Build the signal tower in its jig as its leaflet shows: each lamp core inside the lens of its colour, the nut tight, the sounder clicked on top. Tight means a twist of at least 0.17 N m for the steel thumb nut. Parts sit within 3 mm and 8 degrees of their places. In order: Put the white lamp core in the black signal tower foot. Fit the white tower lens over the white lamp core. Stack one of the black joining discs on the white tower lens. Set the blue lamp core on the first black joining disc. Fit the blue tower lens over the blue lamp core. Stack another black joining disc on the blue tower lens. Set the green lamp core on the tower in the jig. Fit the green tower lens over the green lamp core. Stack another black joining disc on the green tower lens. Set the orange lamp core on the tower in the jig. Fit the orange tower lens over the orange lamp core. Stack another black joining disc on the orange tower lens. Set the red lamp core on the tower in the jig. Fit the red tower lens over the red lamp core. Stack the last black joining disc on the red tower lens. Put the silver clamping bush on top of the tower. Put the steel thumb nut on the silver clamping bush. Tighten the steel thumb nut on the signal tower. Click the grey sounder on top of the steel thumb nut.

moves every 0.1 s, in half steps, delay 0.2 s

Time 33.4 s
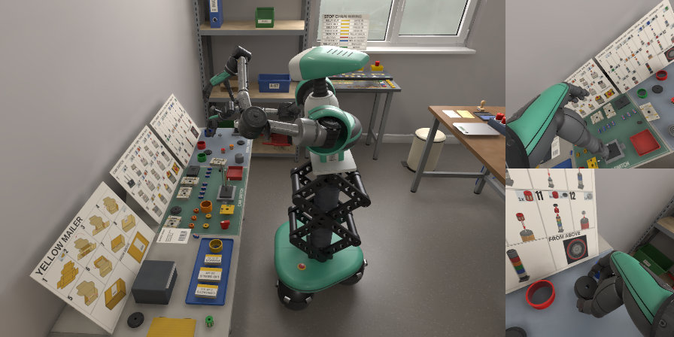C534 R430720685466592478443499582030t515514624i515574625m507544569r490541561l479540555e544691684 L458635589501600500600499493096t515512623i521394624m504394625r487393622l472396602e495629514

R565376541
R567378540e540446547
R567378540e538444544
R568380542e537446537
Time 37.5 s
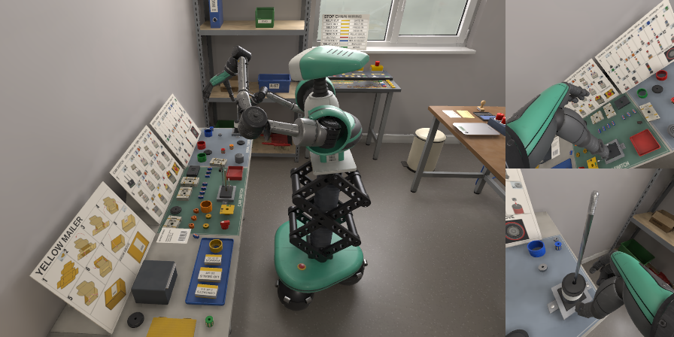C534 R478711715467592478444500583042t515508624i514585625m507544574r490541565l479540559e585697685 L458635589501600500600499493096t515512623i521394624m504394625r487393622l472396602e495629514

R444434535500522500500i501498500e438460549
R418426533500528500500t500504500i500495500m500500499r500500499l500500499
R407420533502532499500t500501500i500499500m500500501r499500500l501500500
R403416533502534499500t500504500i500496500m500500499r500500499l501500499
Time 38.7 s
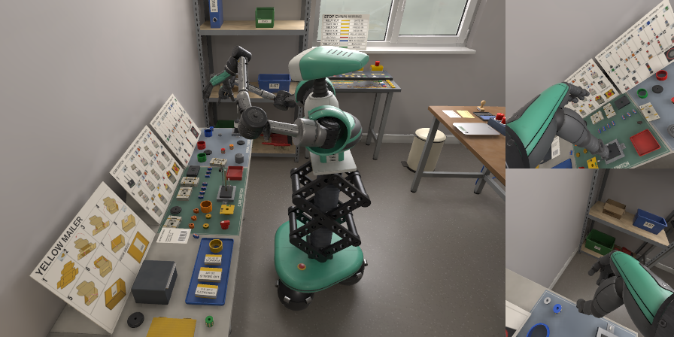C534 R439694729460592502504500600032t515514624i515578625m507544574r490540566l479539559e539677692 L458635589501600500600499493096t515512623i521394624m504394625r487393622l472396602e495629515

R467614461500530500500t500504500
R476596470500522500500t500500501i499500500e464512455
R487568482t500503500i500496500m501500499r500500498l500500499e479506472
R496534493501504502500t500501500i500499500m501500500r500500499l500500499e494504488
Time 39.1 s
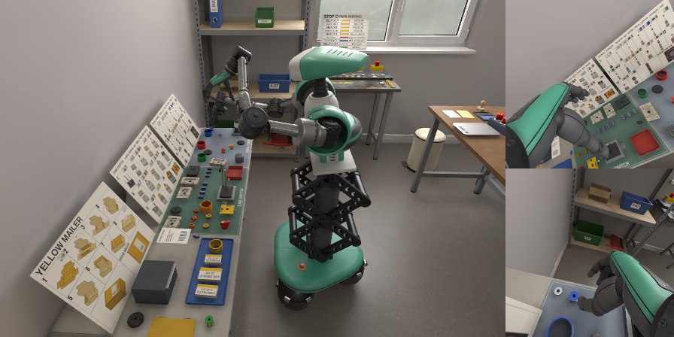C534 R432717722461592510526501597026t515518624i516574625m506543574r490540566l479539560e529683680 L458635589501600500600499493096t515512623i521394624m504394625r487393622l472396602e495629514

R501512497t500503500i500498500
Ri500501500m500500501r500500501l500500501
hold
hold
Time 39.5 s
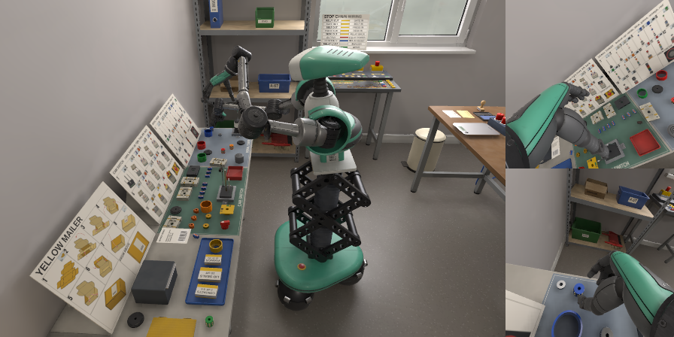C534 R430724721461591511529501596023t515520625i515573625m507543574r490540565l479539559e526684676 L458635589501600500600499493096t515512623i521394624m504394625r487393622l472396602e495629514

R492514502
R484530504t500502500i500499500
R483542502t500508500i500493500
R489538501t500512500i500489500
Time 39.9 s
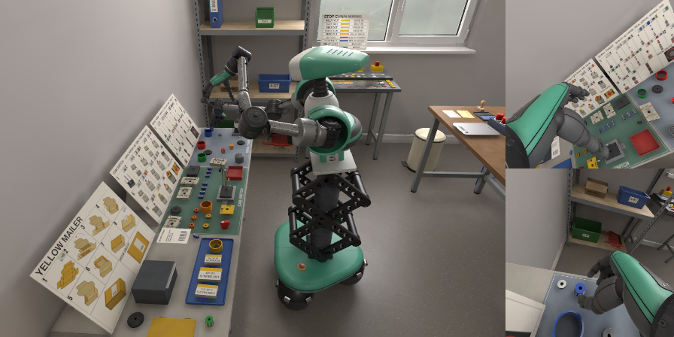C534 R429726721461591511529501596023t515521625i515573625m506543574r490540566l479539560e526684676 L458635589501600500600499493096t515512623i521394624m504394625r487393622l472396602e495629514

R496528502t500508500i500491500
Rt500505499i500495499m500500499r500500499l500500499
Rt500505498i500496498m500500497r500500497l501500497
Rt500508498i500494498
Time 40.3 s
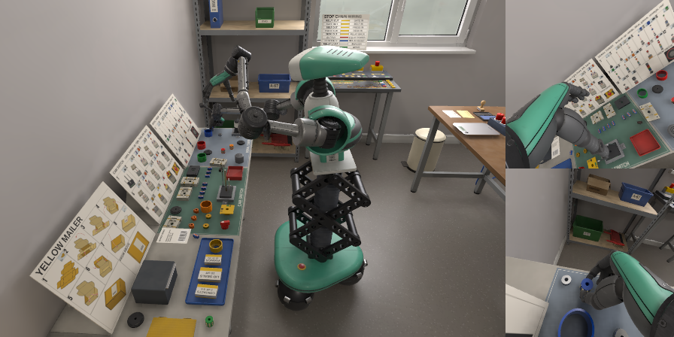C534 R427733721461591511529501596010t515529625i515565626m506543574r490540566l479539560e522683672 L458635589501600500600499493096t515512623i521394624m504394625r487393622l472396602e495629514

Rm500500497r500500497l501500497
R500494500t500506499i501494499m500500497r500500497l500500498
R500482500m500500497r500500497l500500498
R502462499m500500497l500501498
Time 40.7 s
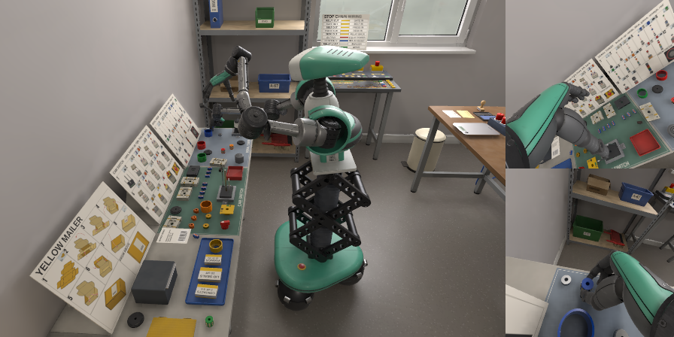C534 R427733721461591511529501596008t515531624i515565625m507544571r490540563l479539557e522683672 L458635589501600500600499493096t515512623i521394624m504394625r487393622l472396602e495629514

R506434499500496500500
R517410498500486500500m500501498r500501499l500501499
R533390495499472498500e557500561
R547382492499462498500e573496573
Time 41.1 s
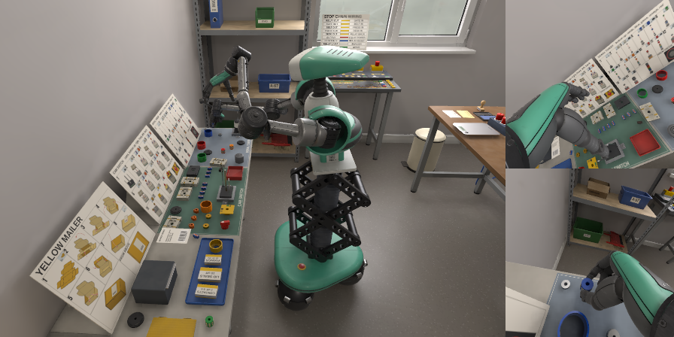C534 R428723721461591511527500596009t515530624i515565625m507544568r490540560l479540554e524683674 L458635589501600500600499493096t515512623i521394624m504394625r487393622l472396602e495629514

R555376490500456500500m500500499r500501499l500500499e577486573
R560378490500452500500e576478567
R563380488499452498500e574468561
R571386485499452498500
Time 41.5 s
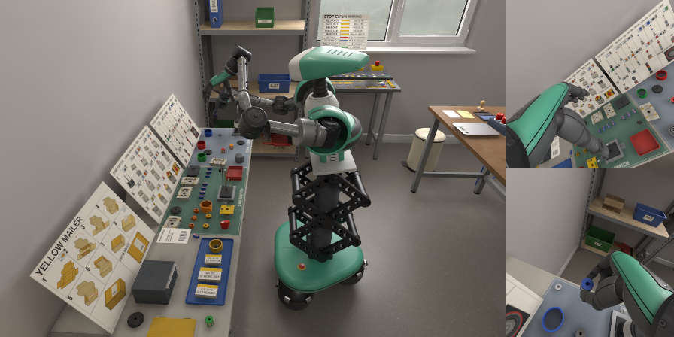C534 R437700719459591501501499600009t515530624i515565625m507545566r490541559l478541554e537682687 L458635589501600500600499493096t515512623i521394624m504394625r487393622l472396602e495629514

R575388485497452499500
R581394484497452499500
R588408480499458498500
R591430476500466500500
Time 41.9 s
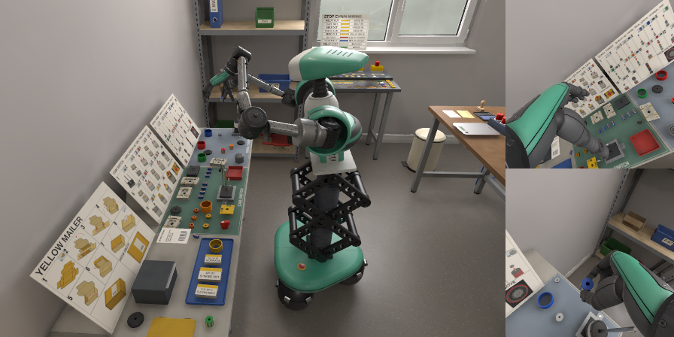C534 R451677715461592488469499595009t515530624i515565625m507544566r490541559l478540553e552676698 L458635589501600500600499493096t515512623i521394624m504394625r487393622l472396602e495629515

R585462477499480498500
R568486484
R538498492
hold
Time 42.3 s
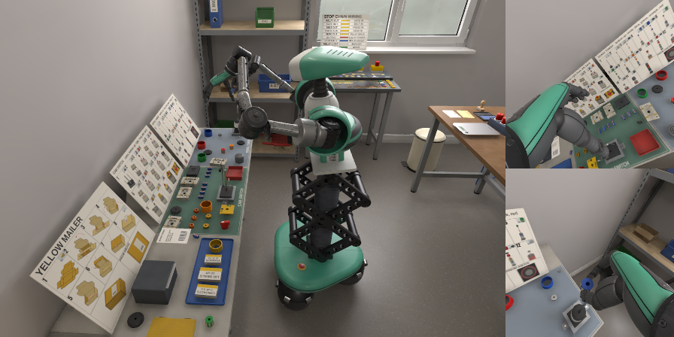C534 R469666710465592482451498587009t515530624i515565625m507544566r490541559l478540553e564675702 L458635589501600500600499493096t515512623i521394624m504394625r487393622l472396602e495629514

hold
hold
R500510500498500501500
R502520499
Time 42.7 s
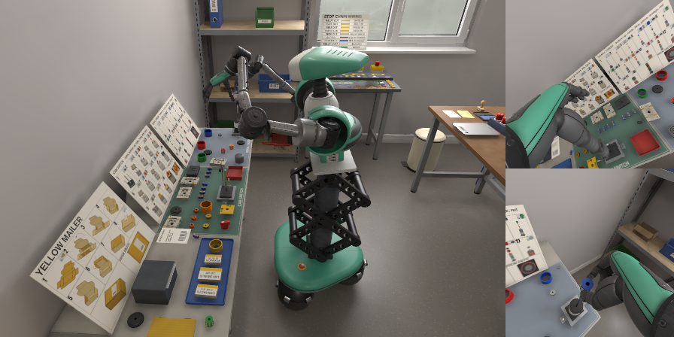C534 R472666710465592482451499587009t515530624i515565625m507544566r490541559l478540553e566677701 L458635589501600500600499493096t515512623i521394624m504394625r487393622l472396602e495629514

R502530499498500501500
R500536500
R500560500
R500584500
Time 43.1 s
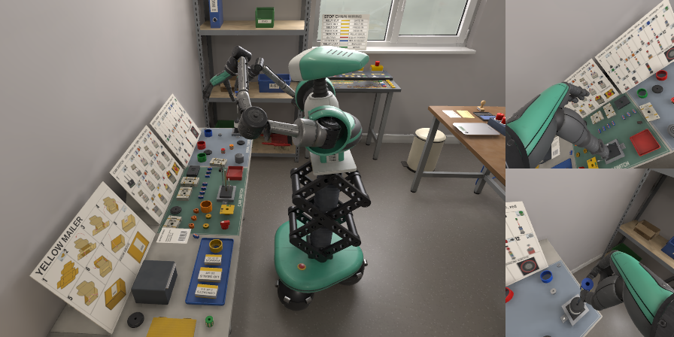C534 R472670710465592481451500587009t515530624i515565625m507544566r490541559l478540553e567680700 L458635589501600500600499493096t515512623i521394624m504394625r487393622l472396602e495629515

R500600500
R500606500
R502608499
R502604499
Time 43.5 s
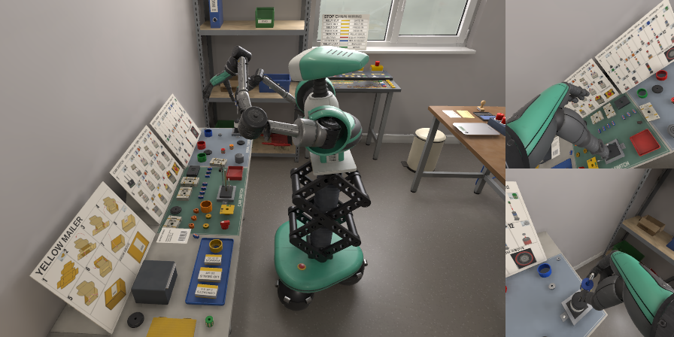C534 R472687710465592481451500587009t515530624i515565625m507544566r490541559l478540553e572689694 L458635589501600500600499493096t515512623i521394624m504394625r487393622l472396602e495629515

R502584499
R500562500t501505499i500495499
R500534500t500502500i500498500
R500518500t500499500i500501500
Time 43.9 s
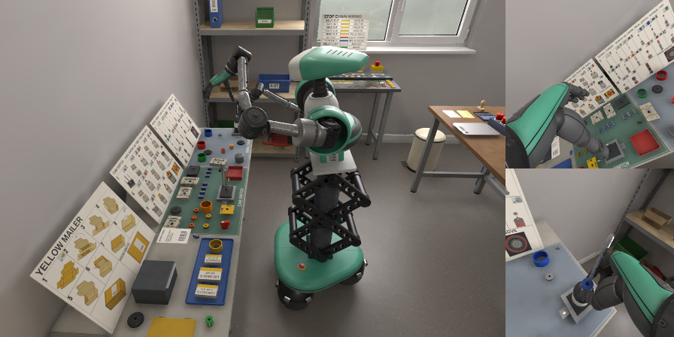C534 R472706710465591481451500587009t515530624i515565625m507544566r490541559l478540553e578697687 L458635589501600500600499493096t515512623i521394624m504394625r487393622l472396602e495629515

Rt500499500i500501500
Rt500498500i500502500
Rt500497500i500503500
Rt500493500i500506500m500500501r500500501l500500501
